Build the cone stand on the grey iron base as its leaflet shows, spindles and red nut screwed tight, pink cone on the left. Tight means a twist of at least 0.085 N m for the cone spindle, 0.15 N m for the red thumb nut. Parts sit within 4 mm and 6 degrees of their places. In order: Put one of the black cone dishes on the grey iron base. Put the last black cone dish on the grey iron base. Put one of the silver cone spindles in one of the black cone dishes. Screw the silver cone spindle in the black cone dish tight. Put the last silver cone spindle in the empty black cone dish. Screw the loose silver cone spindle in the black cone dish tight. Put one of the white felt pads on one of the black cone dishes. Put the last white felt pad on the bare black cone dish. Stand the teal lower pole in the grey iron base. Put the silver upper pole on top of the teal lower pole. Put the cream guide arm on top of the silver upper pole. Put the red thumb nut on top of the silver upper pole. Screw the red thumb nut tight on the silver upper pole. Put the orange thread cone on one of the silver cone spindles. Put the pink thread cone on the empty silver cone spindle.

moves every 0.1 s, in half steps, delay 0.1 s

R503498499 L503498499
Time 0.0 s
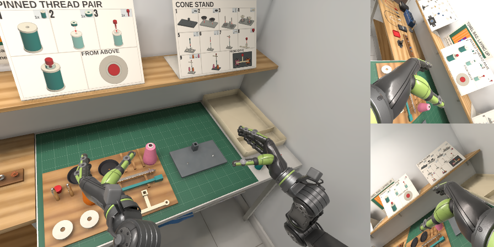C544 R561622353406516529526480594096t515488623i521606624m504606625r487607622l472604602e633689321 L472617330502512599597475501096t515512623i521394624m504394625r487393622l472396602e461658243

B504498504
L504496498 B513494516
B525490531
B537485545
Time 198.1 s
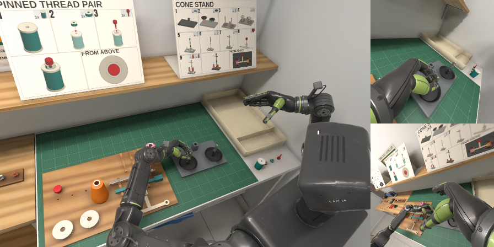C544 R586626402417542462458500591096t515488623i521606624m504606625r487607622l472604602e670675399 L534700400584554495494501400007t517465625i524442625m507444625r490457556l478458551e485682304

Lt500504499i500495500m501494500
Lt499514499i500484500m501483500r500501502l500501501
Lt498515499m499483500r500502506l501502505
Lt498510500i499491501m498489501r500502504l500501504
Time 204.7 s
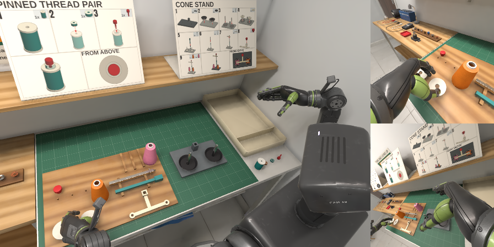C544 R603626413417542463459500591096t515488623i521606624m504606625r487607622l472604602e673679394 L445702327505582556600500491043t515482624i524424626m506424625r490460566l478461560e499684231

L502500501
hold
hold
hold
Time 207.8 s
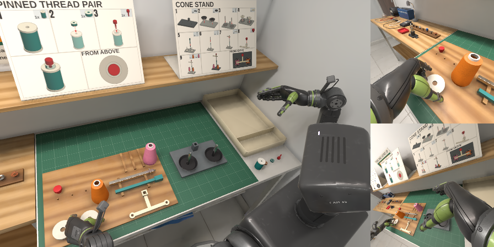C544 R603626413417542463459500591096t515488623i521606624m504606625r487607622l472604602e673679394 L445711329505582558600501491059t515504625i515402626m506457573r490460565l479461559e502688232

L500512504
L501506503
hold
hold
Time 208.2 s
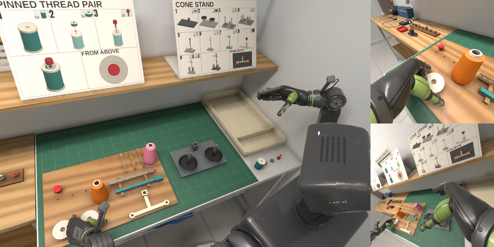C544 R603626413417542463459500591096t515488623i521606624m504606625r487607622l472604602e673679394 L445714330505582558600501491067t515509624i515397625m506457574r490460566l478461559e503690233

hold
Lt500487501i500512501
hold
Lt500489500i500511500
Lt500492499i500509499
Lt500491499i500510499
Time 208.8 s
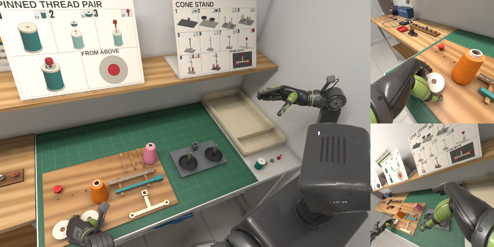C544 R603626413417542463459500591096t515488623i521606624m504606625r487607622l472604602e673679394 L445714330505582558600501491048t515496625i515410626m506457574r490460566l478461559e503690233

Lt500489500i500511500
Lt500497500i500503500
Lt500492500i500508500m500500498r500500498l501499498
Lt501487499i501514499m500500497r500500497
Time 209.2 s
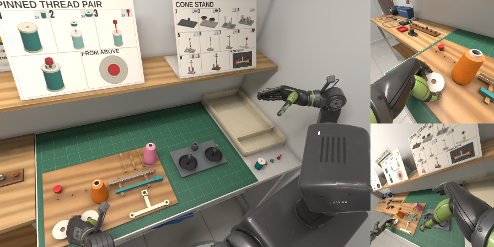C544 R603626413417542463459500591096t515488623i521606624m504606625r487607622l472604602e673679394 L445714330505582558600501491039t515490625i515417625m506457574r490460566l478461559e503690233

Lt501486499m500500497l501500497
Lt501485499i501515499m500500497r500500497l500500498
Lm500500497r500500497l500500498
Lm500500497r500500497l500500498
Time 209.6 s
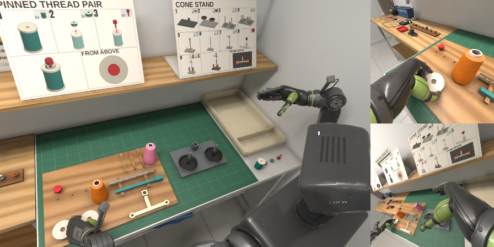C544 R603626413417542463459500591096t515488623i521606624m504606625r487607622l472604602e673679394 L445714330505582558600501491037t515490624i515418625m506456570r490460562l479460556e503690233

Lm500500497r500500497l501499498
hold
L500492500m500500497r500499497l500499498
L500482500
L506472502m500500497l500500498e489488495
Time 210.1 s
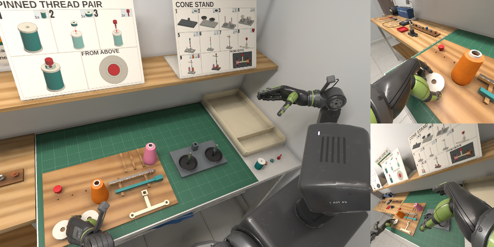C544 R603626413417542463459500591096t515488623i521606624m504606625r487607622l472604602e673679394 L445713330505582558600501491037t515490625i515418626m507456566r490460558l479459553e503689233

L517468506
L532466513500506500500m500499498r500499499l500499499
L545464522501512498500
L560466532500516500500
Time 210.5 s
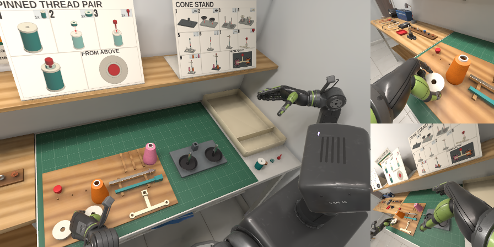C544 R603626413417542463459500591096t515488623i521606624m504606625r487607622l472604602e673679394 L450706332506581558599501488038t515490625i515418626m507456563r490459557l478459551e501688233

L574468540500520500500m500499500r499499499
L581468545500524500500e479492515
L581472548500524500500e474492521
L580476549501522498500e474500533
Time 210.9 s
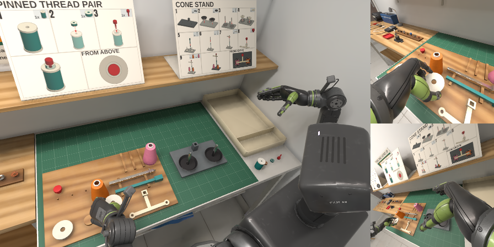C544 R603626413417542463459500591096t515488623i521606624m504606625r487607622l472604602e673679394 L467699341515582556596501473038t515490625i515418626m506455563r490458556l478458551e498686235

L581478552501522498500
L580478554500524500500
L579478555500524500500
L580480556501522498500
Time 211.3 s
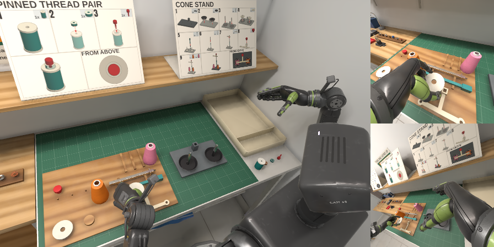C544 R603626413417542463459500591096t515488623i521606624m504606625r487607622l472604602e673679394 L486694353524582552590501457038t515490625i515418626m506455563r490458556l478458551e492688245

L580482556503520499500
L579482555502520501500
L577482557500520500500
L576482559501518498500
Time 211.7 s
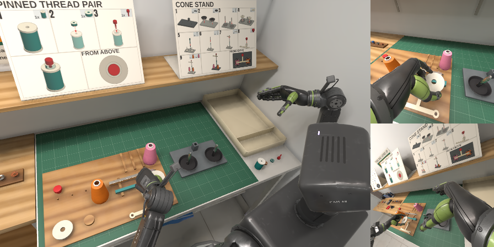C544 R603626413417542463459500591096t515488623i521606624m504606625r487607622l472604602e673679394 L504691365532581549583501444038t515490625i515418626m506455563r490458556l478458551e491694263

L576482559501516498500
L576484559500516500500
L576484559500516500500
L576484559500514500500
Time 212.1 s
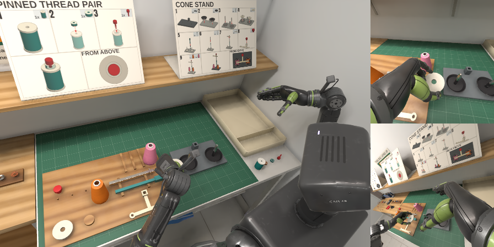C544 R603626413417542463459500591096t515488623i521606624m504606625r487607622l472604602e673679394 L521688379538581544575501433038t515490625i515418626m506455563r490458556l478458551e494698285

L575484560502512501500e530496586
L575486560503512499500e532492580
L576486559501512498500e532486576
L576488559500512500500e514468574
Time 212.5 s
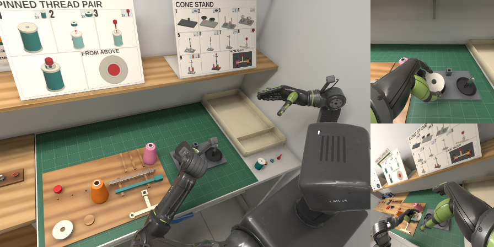C544 R603626414417542463459500591096t515488623i521606624m504606625r487607622l472604602e673679394 L538685393543581540568501427038t515490625i515418626m506455563r490458556l478458551e501697305

L575490560502512501500e499452571
L574494559501512498500e513462565
L575498558501512498500e536478559
L567504551503512499500
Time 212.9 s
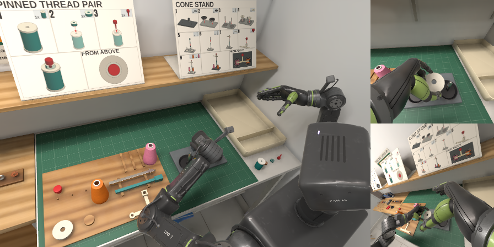C544 R603626414417542463459500591096t515488623i521606624m504606625r487607622l472604602e673679394 L556684407546581536561501421038t515490625i515418626m506455563r490458556l478458551e504689321

L551510540503510499500
L533516526501508498500
L517520514500506500500
L507518504
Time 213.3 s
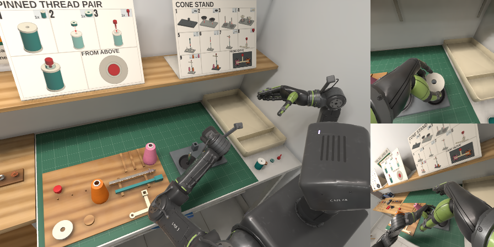C544 R603626413417542463459500591096t515488623i521606624m504606625r487607622l472604602e673679394 L566687415549581533555501416038t515490625i515418626m506455563r490458556l478458551e512688328

L503508499
L499500497501500498500
hold
hold
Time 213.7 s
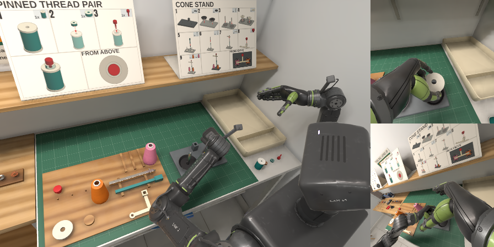C544 R603626413417542463459500591096t515488623i521606624m504606625r487607622l472604602e673679394 L567689415549581532554501416038t515490625i515418626m506455563r490458556l478458551e513688328

hold
hold
L499496494
hold
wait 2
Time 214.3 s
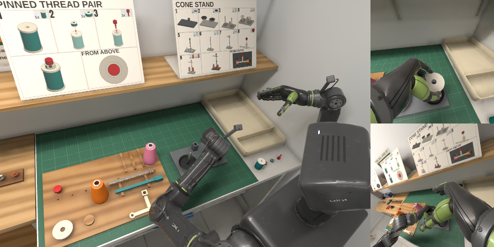C544 R603626413417542463459500591096t515488623i521606624m504606625r487607622l472604602e673679394 L567689415549581532554501416038t515490625i515418626m506455563r490458556l478458551e513689328

L499500494
L500504493
L499508494
L499510497
L499512497
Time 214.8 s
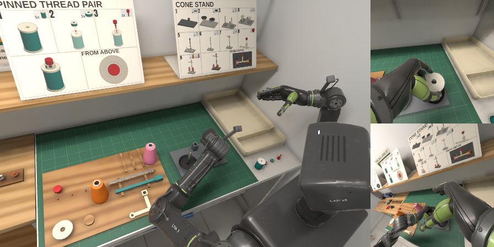C544 R603626413417542463459500591096t515488623i521606624m504606625r487607622l472604602e673679394 L567690414549581532554501416038t515490625i515418626m506455563r490458556l478458551e513689327

L499512497
L499510497
L499510497
L499512497
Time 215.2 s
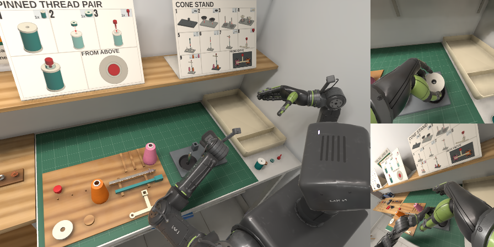C544 R603626413417542463459500591096t515488623i521606624m504606625r487607622l472604602e673679394 L567693414549581532554501416038t515490625i515418626m506455563r490458556l478458551e513691326

L499514497
L500520496
L499530497
L499534497
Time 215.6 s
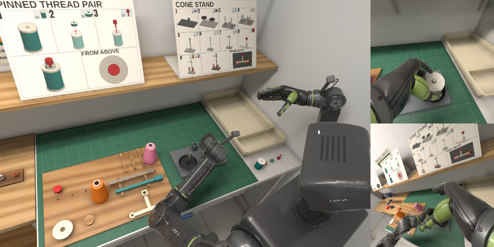C544 R603626414417542463459500591096t515488623i521606624m504606625r487607622l472604602e673679394 L567698414549581532554501416038t515489625i515418626m506455563r490458556l478458551e513692324

L499534497e499508487
L499534497
L499532497
L499526497
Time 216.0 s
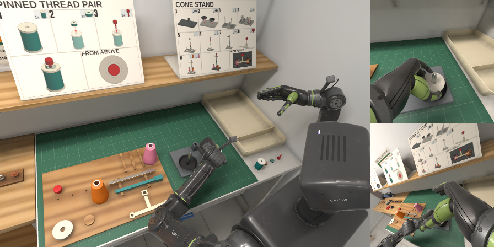C544 R603626413417542463459500591096t515488623i521606624m504606625r487607622l472604602e673679394 L567706414549581532554501416038t515489625i515418626m506455563r490458556l478458551e513695321

L499518497
L499514497
L499512497
hold
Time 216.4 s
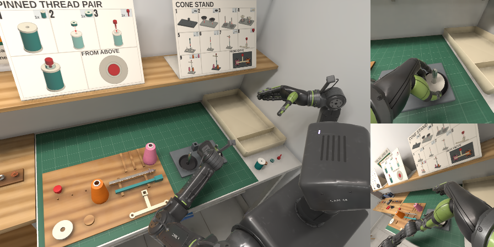C544 R603626413417542463459500591096t515488623i521606624m504606625r487607622l472604602e673679394 L567710414549581532554501416038t515489625i515418626m506455563r490458556l478458551e514697319

L499500497
hold
hold
Lt500493500i501508500
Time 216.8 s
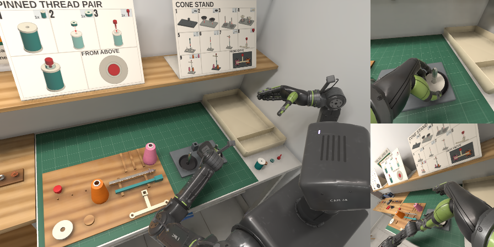C544 R603626413417542463459500591096t515488623i521606624m504606625r487607622l472604602e673679394 L567711414549581532554501416038t515489625i515418626m506455563r490458556l478458551e514697318

Lt500501500i500501500
L499496497t500502500i500498500
Lt500505500i500496500
Lt500507500i500494500m500501503r500501502l500501501
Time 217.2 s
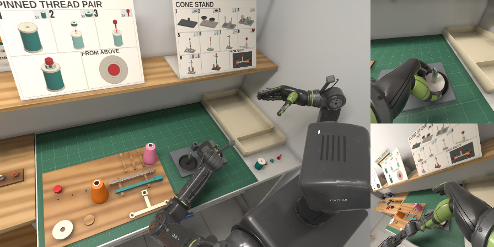C544 R603626414417542463459500591096t515488623i521606624m504606625r487607622l472604602e673679394 L567711414549581532554501416039t516490625i515416626m506455563r490458556l478458551e514697318

Lt499508500i500493500m500501506r501503503l500500503
Lt499509499i500493499r500501506l500501504
Lt499510499i500492499m500500506r500501504
Lt499511499i500496499m500500505r500500503l501502505
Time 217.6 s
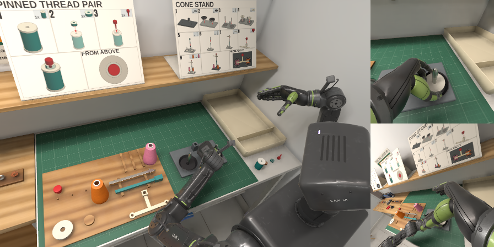C544 R603626413417542463459500591096t515488623i521606624m504606625r487607622l472604602e673679394 L566711415549581533554501416043t516491625i515410625m506456568r490460561l478459555e514697318

Lt498511499i500501500m500501505r500500502l501502503
Lt498511499r500500502l501501503
Lt498512499r500500502
L504494493i500501500r500500502
L504484493t498513498r500500502l500500501
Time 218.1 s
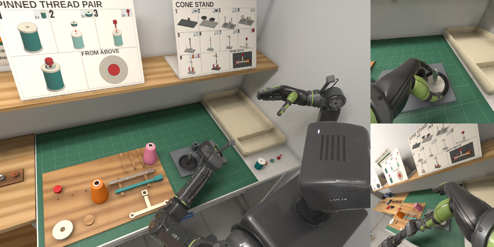C544 R603626414417542463459500591096t515488623i521606624m504606625r487607622l472604602e673679394 L566711415549581533554501416045t516493625i515409625m506457574r490460564l479461559e514697318

L502470494500500500500t499506499
L495460497500496500500t500495500
L487452491500494500500t501492501e491486513
L475440484501492498500e484482511
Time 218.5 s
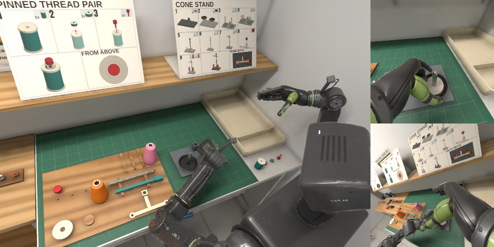C544 R603626413417542463459500591096t515488623i521606624m504606625r487607622l472604602e673679394 L566705414549581533555501417054t514502624i515410625m506457574r490460566l479461560e514696320

L458436473499488497500e475484503
L441440462497488498500
L429448454497488498500
L425456450498488496500
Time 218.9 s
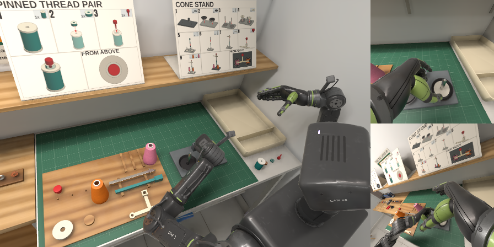C544 R603626413417542463459500591096t515488623i521606624m504606625r487607622l472604602e673679394 L558692409547581536562499421048t515497624i515410625m506457574r490460566l479461560e508692320

L422464447497488498500
L420470444497488498500e452490457
L418476442498488496500e450490449
L418480442498488496500e454492442
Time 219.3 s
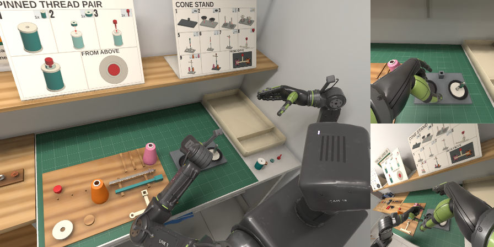C544 R603626413417542463459500591096t515488623i521606624m504606625r487607622l472604602e673679394 L540684398545580539569497428048t515497624i515410625m506457574r490460566l479461560e498691312

L419484441497488498500
L419488441498486499500
L419490441499486497500
L420492439499486497500
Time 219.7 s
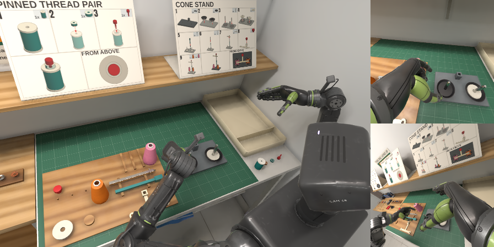C544 R603626413417542463459500591096t515488623i521606624m504606625r487607622l472604602e673679394 L522681385543580543576494435048t515497624i515410625m506457574r490460566l479461560e489689298

L420494439498486499500
L419498438498486499500
L420500436501486498500e480478402
L421500437501484498500e485474398
